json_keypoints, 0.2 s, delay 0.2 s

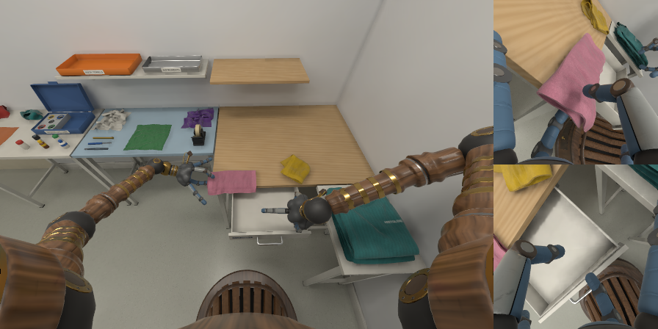R 449 -223 863, 37 -1 -93, -93 4 -37, 58, tips 0 -39 179, 146 0 157, 0 39 179, -146 0 157. L 666 204 805, 3 -89 -46, 1 -46 89, 38, tips 0 30 178, 141 0 162, 0 -28 177, -144 0 159. Base. Head 0 52. Camera 112 0 1658, 61 0 -79, 0 -100 0
{"right": {"points": [404.4, -221.5, 974.7, 485.4, -224.9, 878.0, 413.0, -221.6, 848.8], "thumb": [0.0, -39.0, 179.1], "index": [146.3, 0.0, 157.3], "middle": [0.2, 38.8, 179.1], "ring": [-146.0, 0.0, 157.3]}, "left": {"points": [663.4, 310.3, 860.2, 666.6, 190.6, 830.2, 666.1, 217.5, 778.8], "thumb": [0.0, 29.9, 177.6], "index": [140.7, 0.1, 162.3], "middle": [0.2, -27.6, 177.2], "ring": [-143.8, 0.0, 158.9]}, "base": [0.0, 0.0, 0.000], "head": [-0.001, 0.909]}

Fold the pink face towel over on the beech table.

{"right": {"points": [404.3, -221.5, 974.8, 485.3, -224.9, 878.1, 412.8, -221.6, 848.9], "thumb": [0.0, -38.2, 179.1], "index": [146.5, 0.0, 156.8], "middle": [0.3, 38.1, 179.0], "ring": [-145.6, 0.0, 157.6]}, "left": {"points": [664.3, 310.7, 863.4, 667.6, 193.9, 827.8, 667.2, 215.0, 787.5], "thumb": [0.0, 27.1, 178.3], "index": [146.1, 0.1, 157.9], "middle": [0.1, -25.5, 178.6], "ring": [-146.0, 0.0, 156.5]}, "head": [0.000, 0.909]}
